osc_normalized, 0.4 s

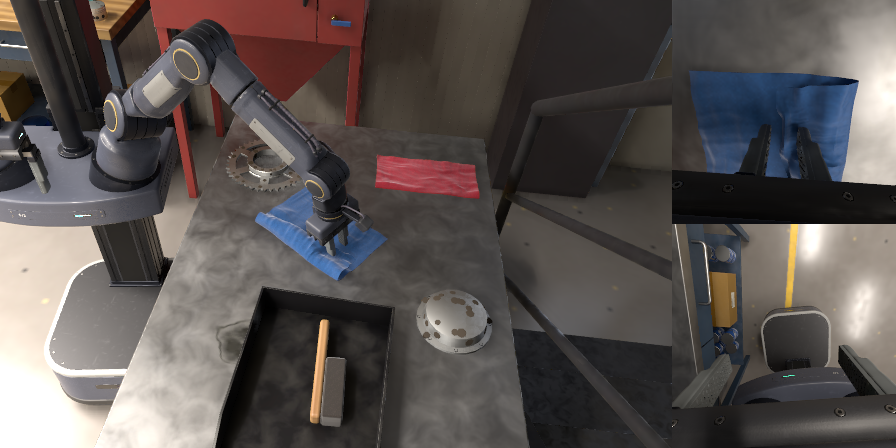R 373 59 244, 0 0 -100, 0 -100 0, 110. L 317 652 25, -13 14 -98, 66 -73 -19, 26. Camera 1137 570 903, -71 7 -70, 5 100 4

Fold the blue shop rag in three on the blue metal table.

[0.000, 0.000, 0.000, 0.000, 0.000, 0.000, -1.00, -0.239, -0.254, 0.249, -0.142, -0.120, 0.000, 0.45]
